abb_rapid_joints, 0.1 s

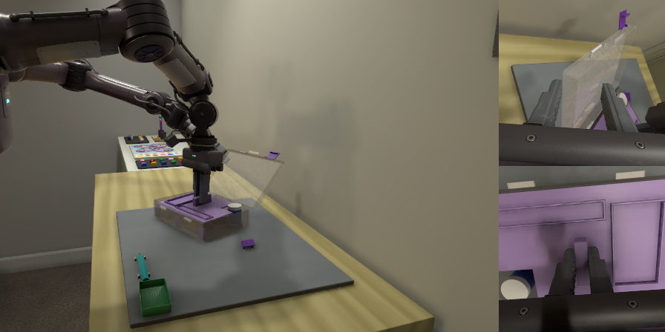R joints 101 8 -118 72 -73 21 136, 534 -62 74, -8 -6 -99, -28 96 -3, 13. L joints 83 47 -101 84 -15 19 120, 656 80 148, 42 -77 -48, -45 -64 62, 42. Torso joints 703. Base. Camera 218 -971 375, 43 87 -22, 90 -44 1
T_ROB_R: MoveAbsJ [100.9,8.0,-118.2,71.7,-72.9,20.9,136.4], vmax, fine, tool0;
T_ROB_R: g_MoveTo 13.1;
T_ROB_L: MoveAbsJ [83.1,47.1,-101.3,84.4,-15.0,19.2,120.1], vmax, fine, tool0;
T_ROB_L: g_MoveTo 42.3;
Set_torso [703.5];
Set_base [0.0,0.0,0.0];

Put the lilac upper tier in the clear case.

T_ROB_R: MoveAbsJ [99.3,6.5,-119.1,67.2,-73.4,24.1,133.4], vmax, fine, tool0;
T_ROB_R: g_MoveTo 8.3;
T_ROB_L: MoveAbsJ [83.1,47.1,-101.3,84.4,-15.0,19.3,120.1], vmax, fine, tool0;
Set_base [0.0,0.1,0.0];
